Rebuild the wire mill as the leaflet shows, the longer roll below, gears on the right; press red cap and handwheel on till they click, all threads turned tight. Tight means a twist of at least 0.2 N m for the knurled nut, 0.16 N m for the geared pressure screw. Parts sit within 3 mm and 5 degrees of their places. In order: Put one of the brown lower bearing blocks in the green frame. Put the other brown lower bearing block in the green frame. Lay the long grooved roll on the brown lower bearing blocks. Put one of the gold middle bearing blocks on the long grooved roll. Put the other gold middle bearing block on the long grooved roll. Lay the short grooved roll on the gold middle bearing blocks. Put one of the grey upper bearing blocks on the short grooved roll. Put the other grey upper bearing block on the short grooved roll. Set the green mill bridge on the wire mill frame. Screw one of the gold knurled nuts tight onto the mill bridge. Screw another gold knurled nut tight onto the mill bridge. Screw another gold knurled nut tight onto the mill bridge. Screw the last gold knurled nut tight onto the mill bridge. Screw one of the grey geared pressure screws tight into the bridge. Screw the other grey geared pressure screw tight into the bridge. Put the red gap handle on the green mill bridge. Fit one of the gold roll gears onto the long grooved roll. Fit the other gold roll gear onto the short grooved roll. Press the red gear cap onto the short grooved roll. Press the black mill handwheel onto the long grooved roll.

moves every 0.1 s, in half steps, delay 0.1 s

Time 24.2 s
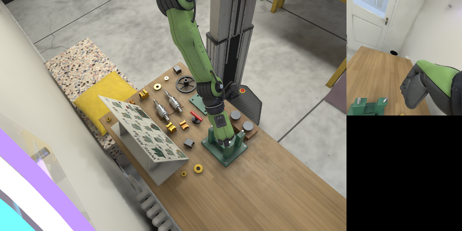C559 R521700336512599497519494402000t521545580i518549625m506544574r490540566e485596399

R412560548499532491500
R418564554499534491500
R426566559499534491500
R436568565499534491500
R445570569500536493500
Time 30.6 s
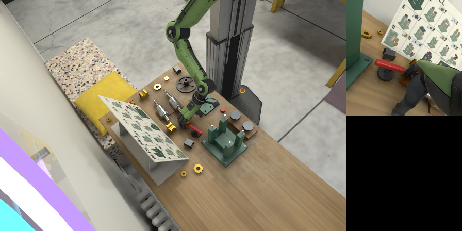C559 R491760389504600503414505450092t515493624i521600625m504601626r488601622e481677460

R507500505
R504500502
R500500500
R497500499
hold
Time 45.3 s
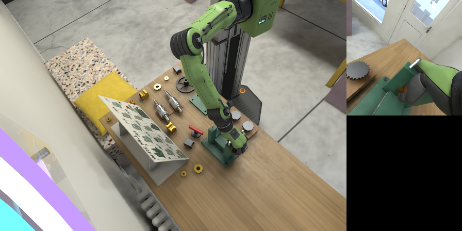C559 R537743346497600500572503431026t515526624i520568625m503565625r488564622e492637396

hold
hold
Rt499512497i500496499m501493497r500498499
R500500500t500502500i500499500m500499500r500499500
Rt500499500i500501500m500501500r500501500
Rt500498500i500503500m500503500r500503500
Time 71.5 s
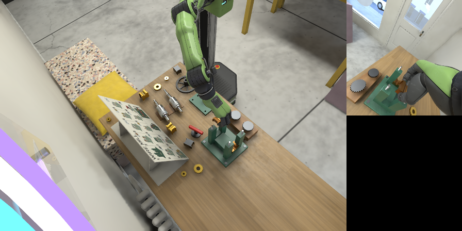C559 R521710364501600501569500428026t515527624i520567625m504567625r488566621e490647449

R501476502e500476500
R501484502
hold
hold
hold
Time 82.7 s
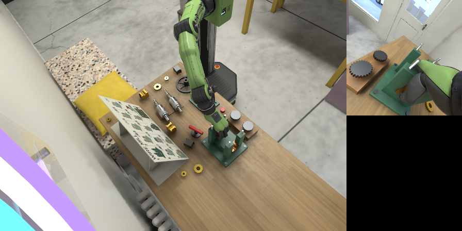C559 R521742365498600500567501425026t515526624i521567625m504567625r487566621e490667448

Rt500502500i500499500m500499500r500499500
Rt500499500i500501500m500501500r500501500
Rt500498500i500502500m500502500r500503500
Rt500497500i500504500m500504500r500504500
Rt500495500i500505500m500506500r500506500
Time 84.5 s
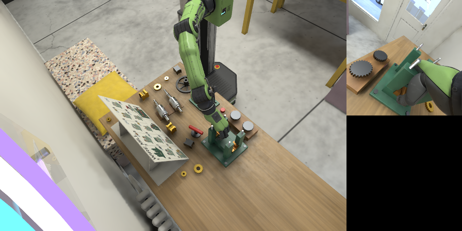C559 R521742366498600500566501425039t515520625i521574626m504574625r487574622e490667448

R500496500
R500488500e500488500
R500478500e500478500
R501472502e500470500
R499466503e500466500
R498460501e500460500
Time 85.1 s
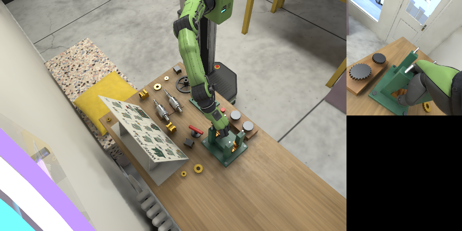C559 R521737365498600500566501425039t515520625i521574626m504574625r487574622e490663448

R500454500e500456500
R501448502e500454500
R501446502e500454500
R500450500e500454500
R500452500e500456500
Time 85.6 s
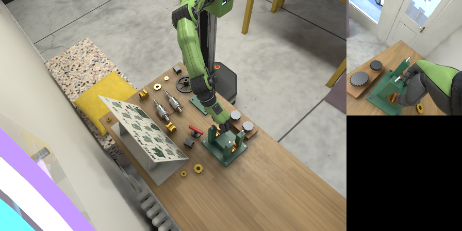C559 R521723365498600500567501425039t515520625i521574626m504574625r487574622e490649448

R501452502e500454500
R501452502e500454500
R499454503e500456500
R498452501e500456500
R500452500e500456500
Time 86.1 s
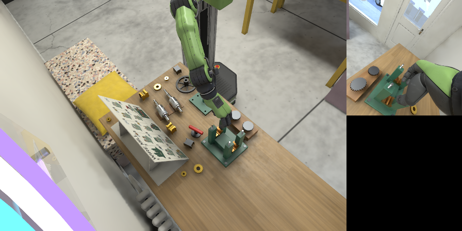C559 R521712365498600500567501426039t515520625i521574626m504574625r487574622e490639448

R501452502e500454500
R501456502e500456500
R501456502e500456500
R499454503e500456500
R501452502e500454500
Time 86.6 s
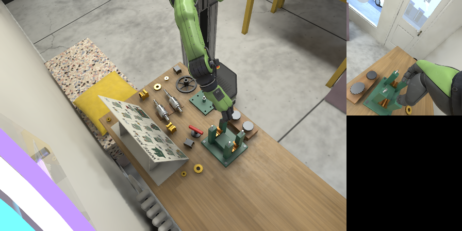C559 R521699365498600500567501425039t515520625i521574626m504574625r487574622e490626448

R500452500e500456500
R500452500e500456500
R501452502e500456500
R501454502e500456500
R499454503e500456500
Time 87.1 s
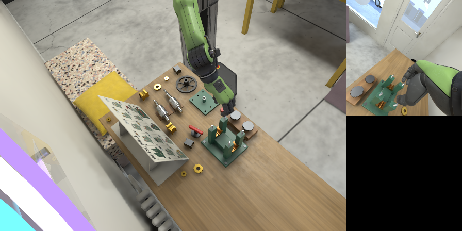C559 R521687365498600500567501426039t515520625i521574626m504574625r487574622e490614448

R499452503e500456500
R501454502e500456500
R500454500e502456499
R500454500e500456500
R501452502e500456500
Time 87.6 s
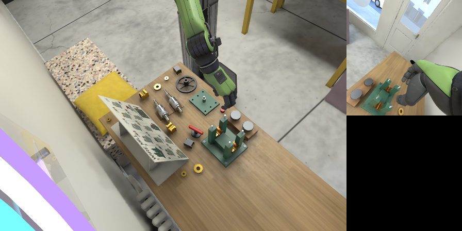C559 R521674365498600500567501425039t515520625i521574626m504574625r487574622e490601448

R501452502e500454500
R501454502e500456500
R501454502e500456500
R499456503e500456500
R498460501e500458500
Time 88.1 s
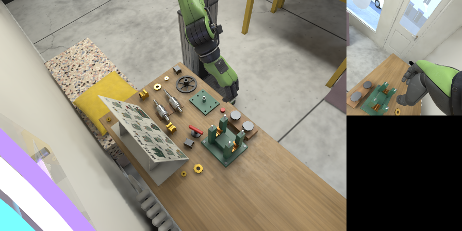C559 R521662365498600500567501425039t515520625i521574626m504574625r487574622e490589448

R500468500e502462499
R501476502e502472499
R501482502e502482499
R500490500
hold
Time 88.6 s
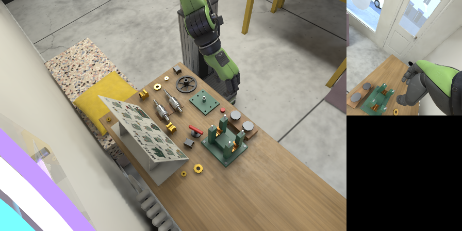C559 R521655366498600500567501425039t515520625i521574626m504574625r487574622e490580448

hold
hold
hold
R483516507500504496500t500497500i500503500m500502500r500503500
R463538517498510489500t500491500i500509500m500508500r500509500
R443564529496518481500i500508500m500508500
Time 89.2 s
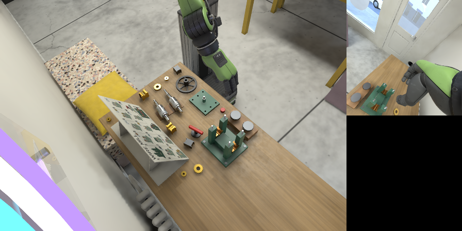C559 R519658367500600500565500424042t515519625i521575626m504575625r487576622e488580448

R431580540493524476500
R430588550492528474500
R434588554491532473500
R439588554490536476500
R441590550491538477500
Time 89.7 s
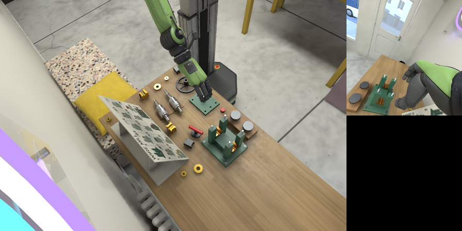C559 R502679378521597490542482411056t515511625i521582626m504582625r487583622e460592456

R444590547491542480500
R447592545493548483500
R453590546496550489500
R457588546499552494500
R462582543501552497500
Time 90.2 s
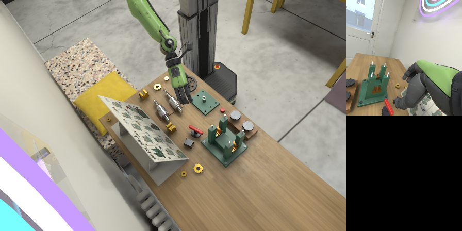C559 R488703390527592473498472404056t515511625i521582626m504582625r487583622e438624474

R468578540505552501500
R469574539509552504500
R468570537513550506500
R467566535518548511500
R467562535520548511500
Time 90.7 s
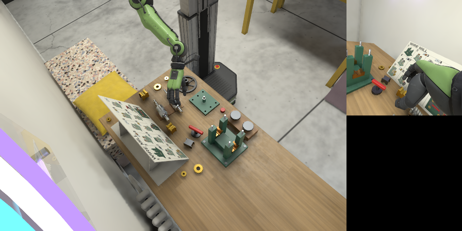C559 R478726401508596472451480415056t515511625i521582626m504582625r487583622e444658491

R468558537523548512500
R467554538525546511500
R470550540528544512500
R474546543528542512500
R484534537524532509500
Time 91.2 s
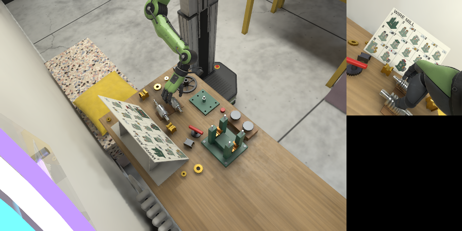C559 R470739411492599493423490437056t515511625i521582626m504582625r487583622e455671493

R493520527517520506500
R496508514
R499502505503502501500
hold
hold
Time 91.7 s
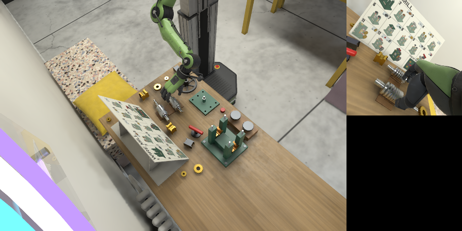C559 R468743417488599505416493446056t515511625i521582626m504582625r487583622e461675491

hold
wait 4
R499516498501500497500t500501500i500499500m500499500r500498500
R498536497501500495500
R499552498502500492500
R500554500504500491500
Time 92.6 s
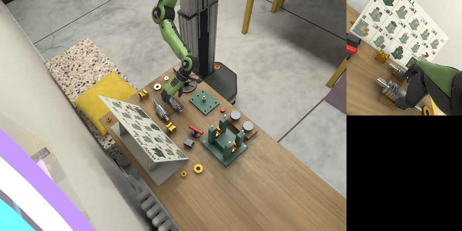C559 R468748416491599505416495446055t515512625i521582626m504582625r487582622e463676491

R500542500503500494500
R498528501
R498512501501500497500
hold
hold
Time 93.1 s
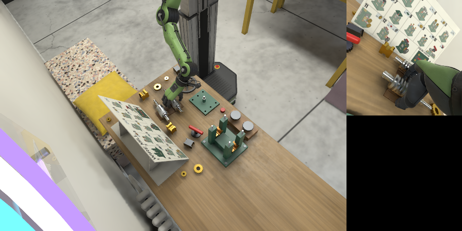C559 R468757416495600507416500446055t515512625i521581626m504582625r487581622e468678491

Rt500504500i500496500m500496500r500496500
Rt500512500i500488500m500488500r500488500
R500500500i500488500m500488500r500488500
Rt500511500m500490500r500494499
Rt500506498i500495499m500498499
Rt502523493i499487496m500495497r501496499
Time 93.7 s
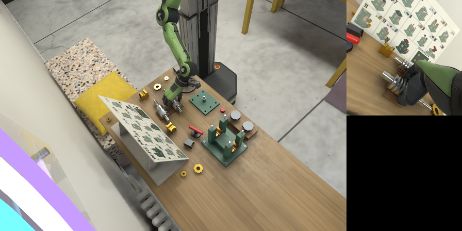C559 R468757416495600507416500446038t515519625i521572626m504572626r487572622e468678491

Rt504537486i499479493m500490496r501495499
Rt504541484i499476492m501488496r501494499
Rt504541484i500475492m501487496r500493498
hold
Ri499475492
Rm500487496
hold
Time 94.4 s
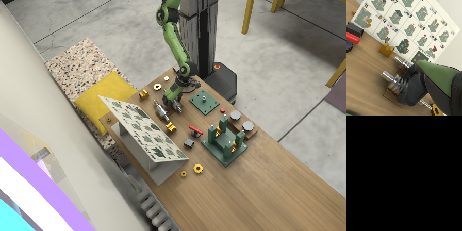C559 R468757416495600507416500446035t515522624i521572625m504572625r487572621e468678491

hold
R500484500498500501500
R500466500498500504500
R502440499495500507500
R506422499494498510500
R513408499494496510500t502540484i500476492m500489496r501496499
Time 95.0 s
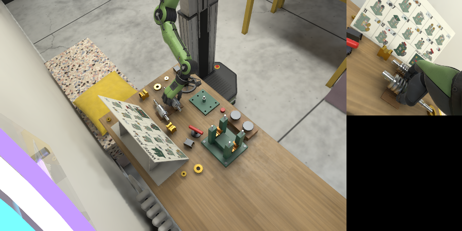C559 R468751416492600506416496446035t517521625i520571625m504571625r487571621e464677492

R520408498496496509500t502539485i500477493
R525414495497496506500
R526420497497494506500e488484486
R528418496495492507500t501538485m501489497
R528420500497494506500
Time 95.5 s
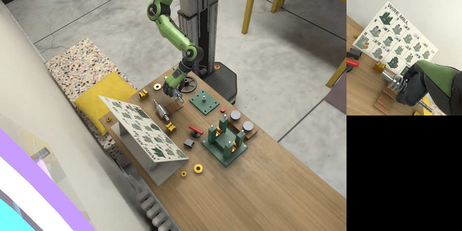C559 R472729415484599501419487443035t517521625i521571625m503571625r487571621e458670490

R527416498496494505500m501490497r500496500
R525422499494494506500t500537486i499478494
R522438501496494505500
R515456503498496504500
R508476502t500536487i500479493r501494499
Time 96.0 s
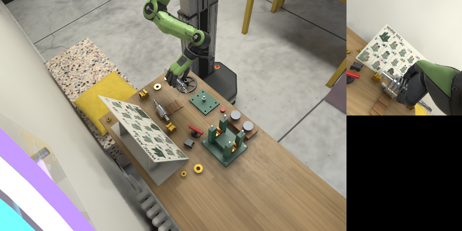C559 R477710414478597495424480439035t516521624i521571626m504571625r487572622e455666486

Rt500534488i500480494m500490497r501495499
hold
Rt500533488i499481494m500491497
Rt500533489
hold
R505494504
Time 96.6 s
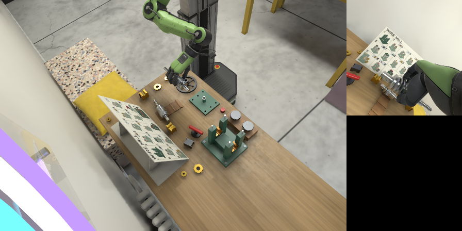C559 R478708414477597495424479438035t515521624i521571626m504571625r488571622e455666485

Rt501534488
hold
hold
Rt501536487i499481494 B503500500
B511500500
B522500500
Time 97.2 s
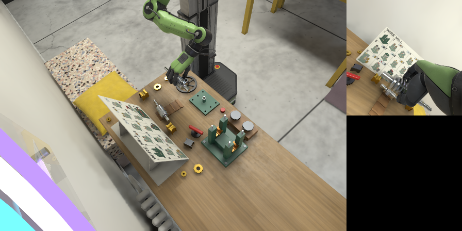C559 R478708414478597495424479438035t515521624i521571625m504571625r488571622e455666485

B534500500
B545500500
R509498495500500500500 B554500500
R508496498 B560500500
B564500500
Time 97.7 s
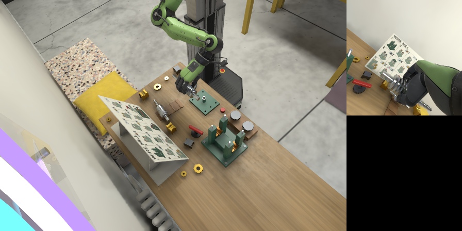C559 R491708399478597494424479438035t515521624i521571625m504571625r488571622e467666470

B566500500
B566500500
B564500500
B559500500
B552500500
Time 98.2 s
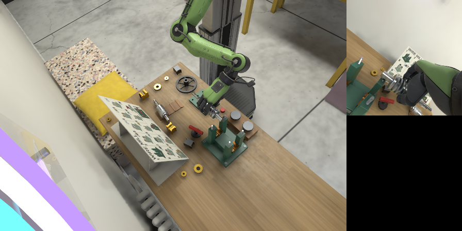C559 R515708369478597495424479438035t515521624i521571625m504571625r488571622e493666438

B542500500
B531500500
B520500500
hold
R500492507
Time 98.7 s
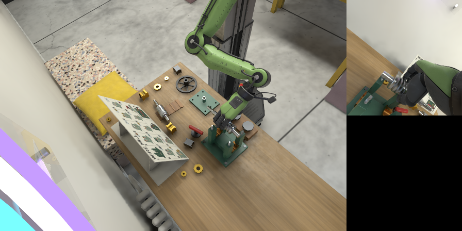C559 R526708355478597495424479438035t515521624i521571625m504571625r488571622e502666427

hold
hold
hold
hold
R503494501
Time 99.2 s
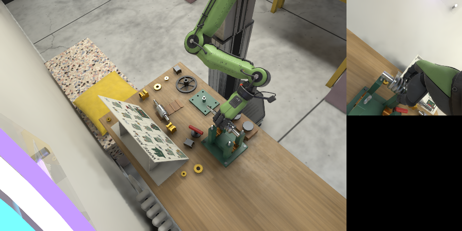C559 R526708356478597495424479438035t515521624i521571625m504571625r488571622e502666427

R500492504
hold
hold
hold
hold
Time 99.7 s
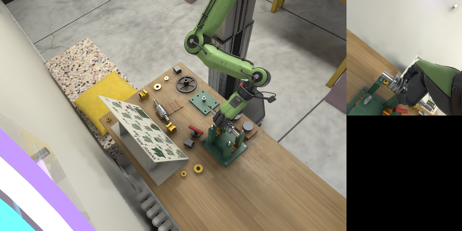C559 R525708356478597494424479438035t515521624i521571625m504571625r488571622e502666427

R508488502
R511484503499498498500
R511486503
hold
hold
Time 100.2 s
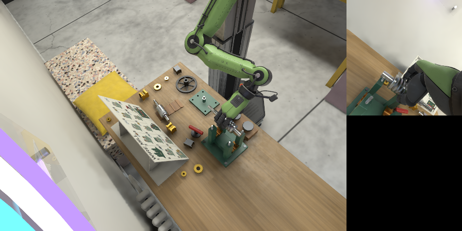C559 R527706356478597494425479438035t515521624i521571625m504571625r488571622e502666426

R501494502
hold
hold
hold
R504496502
R504506502e502514499
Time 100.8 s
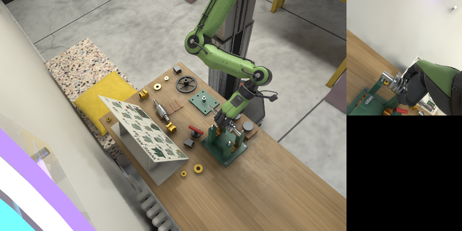C559 R527706356478597494424479438035t515521624i521571625m504571625r488571622e502665426

R504522502e502528499
R504538502e502540499
R503548501e503546501
R504546502e502548499
R504540502e502546499
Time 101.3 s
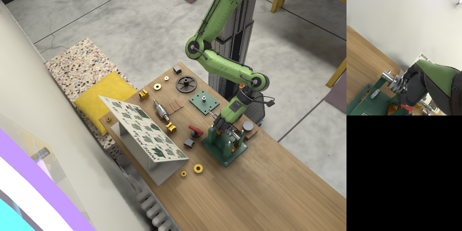C559 R526717356479598494424480438035t515521624i521571625m504571625r488571622e502673427

R505538501e502544499
R505536501e502544496
R504538502e502544499
R504538502e502544499
R504540502e502544499
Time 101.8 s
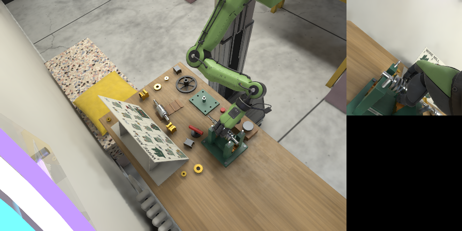C559 R527729356479597494424480438035t515521624i521571625m504571625r488571622e502686427

R504536502e501544497
R504528502e501540495
R504514502e501526495
Re502512499
R502494503500500500500
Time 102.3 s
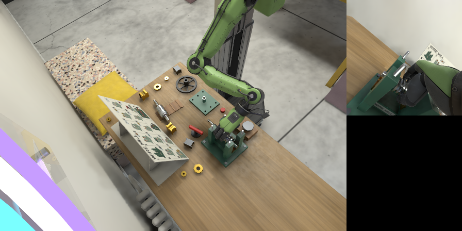C559 R527737356478597494425479438035t515521624i521571625m504571625r488571622e503696426

hold
hold
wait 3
R502498503
R502500503e501508497
R504500502e502512499
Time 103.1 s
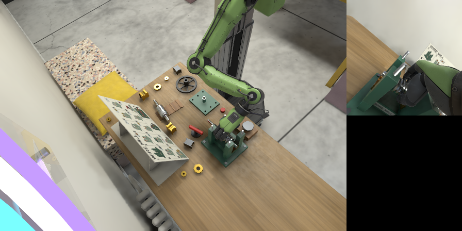C559 R527737356478597494425479438035t515521624i521571625m504571625r488571622e502696426

R503502501e502512499
R503502501e501512497
R502504503e499512498
R504502502e499512498
R504504502e500510500
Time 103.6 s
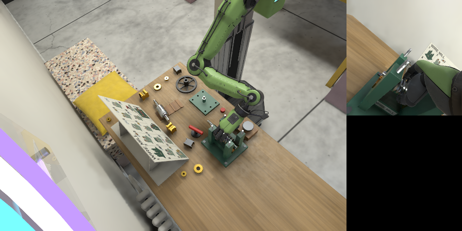C559 R527739356478597494425479438035t515521624i521571625m504571625r488571622e503699426

R502504503e500512500
R502504503e500512500
R503502501e501512497
R503502501e501512497
R502502503e499510498
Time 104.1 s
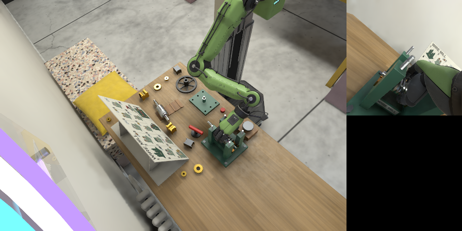C559 R527742356478597494425479438035t515521624i521571625m504571625r488571622e503701426

R502500503e499508498
hold
hold
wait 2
R501500502t500522494i500488497m501494498r499497499
Rt500504500i500498500m500499500r500499500
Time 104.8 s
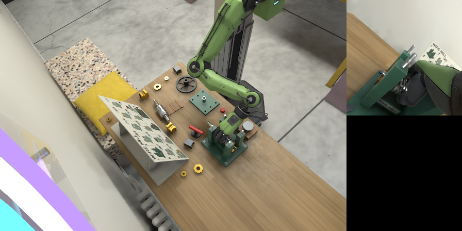C559 R527743356478597494425479438035t515521624i521571625m504571625r488571622e502702426

Rt500499500i500501500m500501500r500501500
Rt500498500i500503500m500503500r500503500
R504500502t500498500i500504500m500504500r500504500
Rt500495500i500506500m500506500r500507500
R501500502t500493500i500508500m500507500r500510500
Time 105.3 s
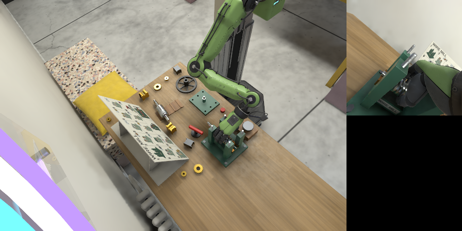C559 R527743356478597494425479438042t515517625i521574626m504574625r488574622e503702426

Rt500496500i500505500m500504500r500509499
Rr499507499
Rt500501500
Rr499501500
hold
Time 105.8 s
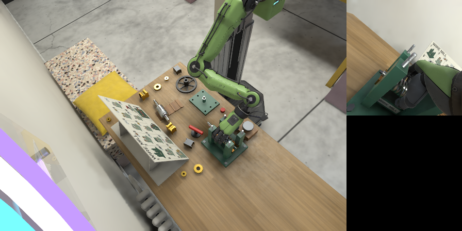C559 R527743356478597494425479438053t515513625i521580626m504580626r488584621e503702426

Rr500499500
Rr500498500
hold
Rr499498500
Rr499498500
Rr499497501
hold
R500494500
R500482500r500498500e500484500
R499468503e500468500
R499456503e498456501
R499448503r500501500e499454498
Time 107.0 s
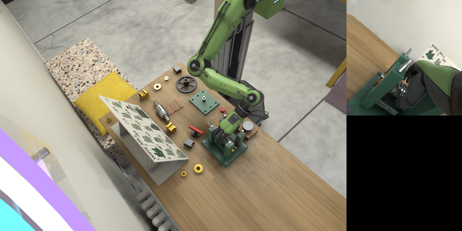C559 R527739356478597494425479438053t515513625i521580626m504580626r487580622e503699426

R498442501e500450496
R498448501e499452498
R498452501r500501499e499454498
R500452500e500456500
R500452500e500454500
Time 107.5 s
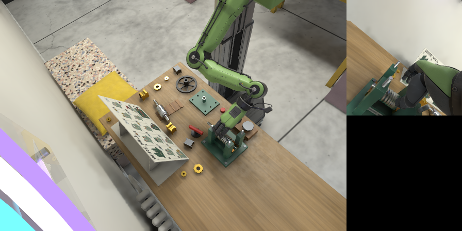C559 R527725356477597494425479438053t515513625i521580626m504580626r487581622e503686426

R500454500e500456500
R498454501r500499501e500454500
R498454501e500454500
R498458501e498456501
R500470500e500462504
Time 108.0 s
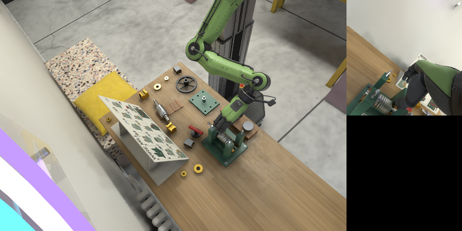C559 R527713356477597494425479438053t515513625i521580626m504580626r488581622e503673426

R500486500
hold
hold
hold
hold
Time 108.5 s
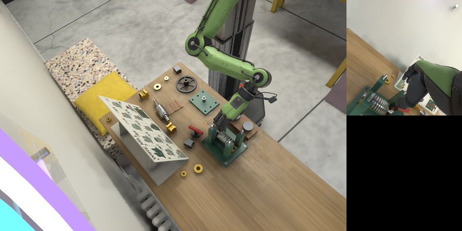C559 R527709356478597494425479438053t515513625i521580626m504580626r488580622e503669426

R502474499498500504500t500501500i500498500m500498500r500498500
R499454491497500506500t500504500i499497500r500497500
R487462454494498506500t501516498i499491499m500495499
R472484419494500501500t500504499i500497499m500498499
R463506404495504496500t500498500i500501500m500499500
